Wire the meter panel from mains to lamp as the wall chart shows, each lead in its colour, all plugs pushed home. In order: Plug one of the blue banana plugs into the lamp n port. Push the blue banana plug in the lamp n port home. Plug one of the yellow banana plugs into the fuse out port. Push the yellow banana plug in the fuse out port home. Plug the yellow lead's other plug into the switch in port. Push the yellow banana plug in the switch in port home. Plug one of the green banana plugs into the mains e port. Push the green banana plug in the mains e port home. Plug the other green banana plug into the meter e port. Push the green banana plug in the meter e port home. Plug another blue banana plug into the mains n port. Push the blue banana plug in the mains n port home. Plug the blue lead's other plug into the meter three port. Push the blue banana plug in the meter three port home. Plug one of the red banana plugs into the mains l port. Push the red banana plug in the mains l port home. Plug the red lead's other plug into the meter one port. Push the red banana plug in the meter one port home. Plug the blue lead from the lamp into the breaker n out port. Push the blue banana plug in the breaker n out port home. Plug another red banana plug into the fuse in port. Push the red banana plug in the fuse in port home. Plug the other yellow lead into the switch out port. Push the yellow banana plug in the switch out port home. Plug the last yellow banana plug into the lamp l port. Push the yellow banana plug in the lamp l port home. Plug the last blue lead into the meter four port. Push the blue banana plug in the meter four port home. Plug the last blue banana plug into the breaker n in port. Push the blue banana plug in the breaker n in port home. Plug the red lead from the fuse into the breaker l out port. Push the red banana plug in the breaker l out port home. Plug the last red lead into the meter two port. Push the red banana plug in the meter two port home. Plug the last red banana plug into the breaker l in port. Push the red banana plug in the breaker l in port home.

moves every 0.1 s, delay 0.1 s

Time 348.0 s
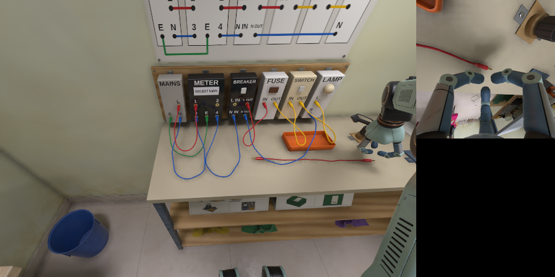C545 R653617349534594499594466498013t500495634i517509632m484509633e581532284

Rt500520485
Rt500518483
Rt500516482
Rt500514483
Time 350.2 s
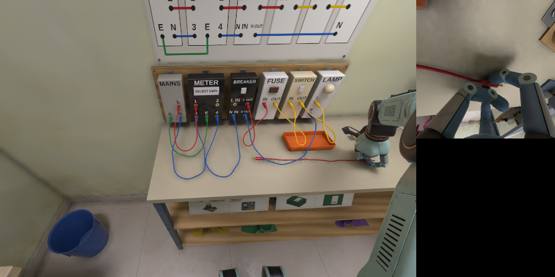C545 R653632349534594499594466497021t500528601i513507634m488507634e583536288

Ri487495491m512495491
Rt500500498i488499494m512499494
hold
hold
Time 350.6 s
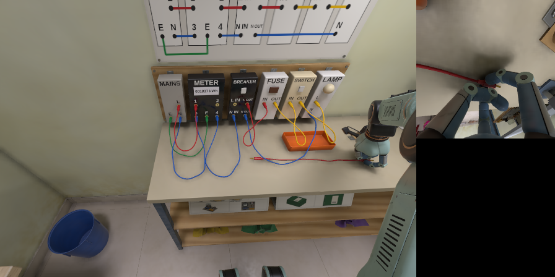C545 R653632349534594499594466497018t500528601i511502631m489502631e583536288

hold
hold
R500489500
R500476500
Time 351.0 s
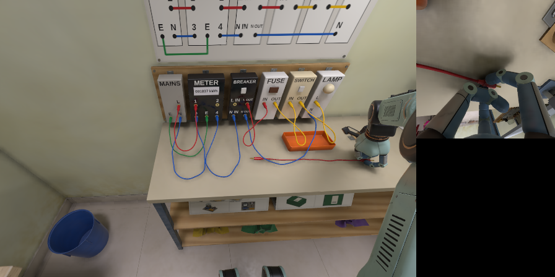C545 R653630349534594499594466497018t500528600i511502632m489502632e583535287

R502464499500498500500
R504456497500496500500
R506450495500494500500
R509448493500492500500
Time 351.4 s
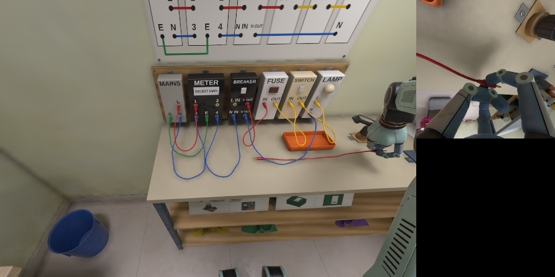C545 R654614348534594501594466501018t500528600i511502632m489502632e581531283

R510447493500490501500
R510447493499490501500
R510448493499490500500
R510448493500490500500
